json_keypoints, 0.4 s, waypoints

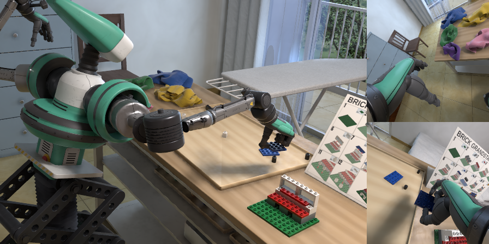R 459 -548 108, 7 10 -99, 90 -43 2, 26, tips 16 19 107, 17 76 108, 6 45 63, -10 43 56, -22 42 51. L 196 471 289, -2 0 -100, -90 -43 2, 96, tips 15 12 123, 21 -106 124, 4 -106 125, -13 -107 122, -28 -104 102. Base. Camera -658 -1230 719, 66 65 -39, 72 -70 5
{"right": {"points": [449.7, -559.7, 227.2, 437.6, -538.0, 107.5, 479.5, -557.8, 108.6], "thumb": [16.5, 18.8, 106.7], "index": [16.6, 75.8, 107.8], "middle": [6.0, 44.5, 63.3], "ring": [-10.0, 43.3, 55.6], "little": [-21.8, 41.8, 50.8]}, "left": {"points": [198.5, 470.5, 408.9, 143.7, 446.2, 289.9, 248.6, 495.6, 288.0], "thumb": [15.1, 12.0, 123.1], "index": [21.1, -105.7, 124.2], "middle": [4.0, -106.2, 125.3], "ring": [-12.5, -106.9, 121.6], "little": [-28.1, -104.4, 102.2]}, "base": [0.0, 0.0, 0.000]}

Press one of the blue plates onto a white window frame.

{"right": {"points": [377.7, -699.5, 229.2, 370.9, -678.3, 110.3, 401.4, -685.4, 111.4], "thumb": [16.6, 26.5, 104.6], "index": [17.6, 67.8, 105.4], "middle": [6.0, 44.6, 63.3], "ring": [-10.2, 43.6, 55.4], "little": [-21.3, 41.4, 51.6]}, "left": {"points": [198.6, 470.2, 409.1, 143.7, 446.0, 290.0, 248.7, 495.4, 288.2]}}
